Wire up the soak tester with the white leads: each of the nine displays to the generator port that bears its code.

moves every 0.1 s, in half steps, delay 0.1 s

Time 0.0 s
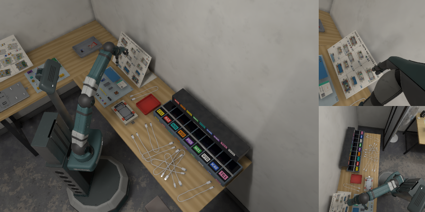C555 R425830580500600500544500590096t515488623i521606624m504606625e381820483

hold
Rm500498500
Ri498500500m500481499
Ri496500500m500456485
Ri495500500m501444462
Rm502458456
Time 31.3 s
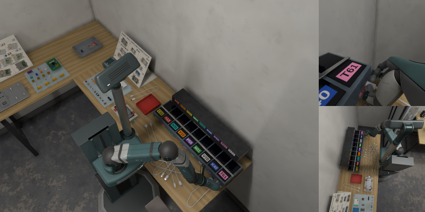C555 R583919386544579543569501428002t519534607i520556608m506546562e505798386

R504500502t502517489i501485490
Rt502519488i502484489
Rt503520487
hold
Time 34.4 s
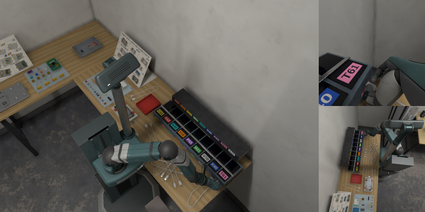C555 R584919387542579545567506426002t520534608i519556607m506546563e505797387

Rt500496500i499504500
Rt500493500i499508500m500499502
Rt499496500m500498506
Rt498499499m500498507
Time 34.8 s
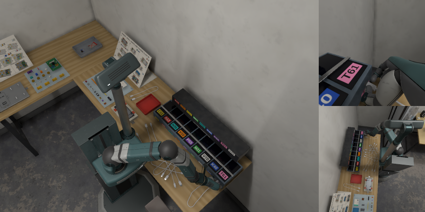C555 R584919387542579545567506426008t520530607i518560607m506545563e505797387

Rm500499507
Rm500500506
R500502497
R498506494499502498500
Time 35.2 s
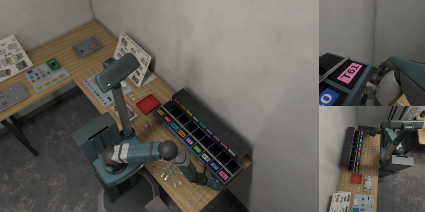C555 R584919387542579545567506426010t518529607i518564608m506543572e505797387

R490508490
R485510491500502500500m500500501
R486508493
R491506495500502500500
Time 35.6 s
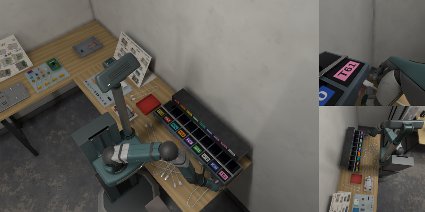C555 R582921386543579545567506426010t518529607i518564608m506543574e505798386

hold
hold
hold
R497500500t500505500i501495500
R496500501
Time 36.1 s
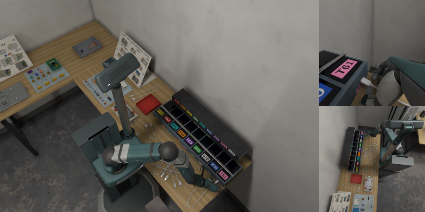C555 R581921385543578545566506425010t518529607i518564608m506543574e505799385

Ri500495500
Ri500495500
Rt500502500i500495500
Rt500499500i501495500
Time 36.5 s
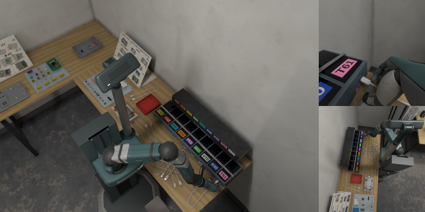C555 R581921385543578545566506425002t518534607i518559608m506543574e505798385

Rt500500499i500498499
Rt500506496i501494496m500500497
Rt501508495i501494495
Rm500500497
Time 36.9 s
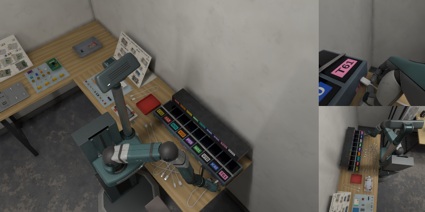C555 R581921385543578545566506425001t518533606i519556608m506543574e505798385

Rt501509496i502491496m500500497
Rm500500497
Rm500500497
Rt501511494i502489493m500500497
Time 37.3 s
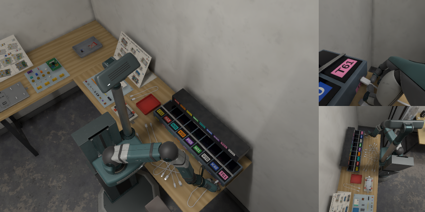C555 R581921385543578545566506425001t518534606i519556608m507544570e505798385

Rt501513493i502487492m500500497
Rt501515492i500485490m500500497
Rt502516490i499483488m500500497
Ri502484489
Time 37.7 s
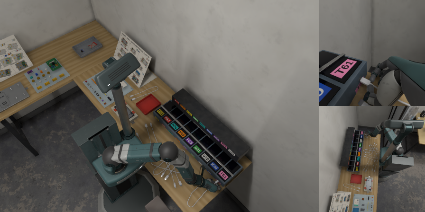C555 R581921385543578545566506425001t517534607i520556609m507544566e505798385

Rt504517490i503484489m500501498
R501498502500500500500t503515491i502486490
R506496501t503511494i502489493m500501498
R510494502t502510495i502490494
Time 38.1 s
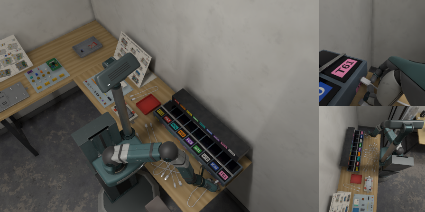C555 R581921385543578545566506425001t517534607i519556608m507544563e505798385

R514492507t503512493i502488492
R515494509499498498500t504515492i502486491
R514496507t504517490i503485491m500500501
R514496507t504519488i504483489
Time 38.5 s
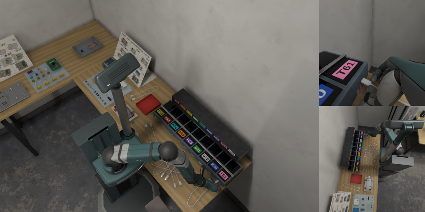C555 R581921385543578545566506425001t516534607i519556608m507545562e505798386

Rt504520487i504482488
Rt504520488
hold
hold
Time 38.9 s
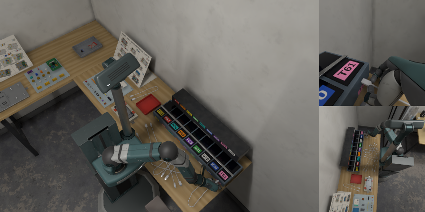C555 R582920386543578545566506426001t516534607i519556608m507545563e505798386

R505498503t504519488i504483488
R504498502t503512493i502490493m500499503
R503500500t502502498i500501498m500499506
R502500499500500500500t502495501i499508500m500498508
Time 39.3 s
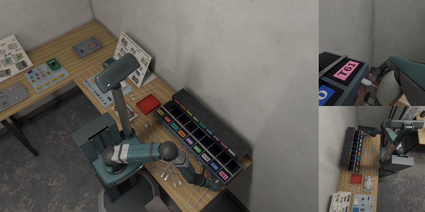C555 R582920386543578545566506426001t516534607i519556608m507544563e505798386

R500498497t502494500i499509500m500498506
Rt502493501i499509501m500499504
Rt500498500i499503501m500501504
hold
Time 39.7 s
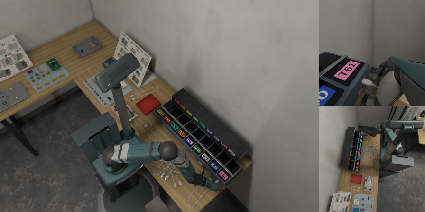C555 R582920386543578545566506426011t518528607i518566608m507542572e505798386

Ri500498500
hold
R499500498500500500500
hold
hold
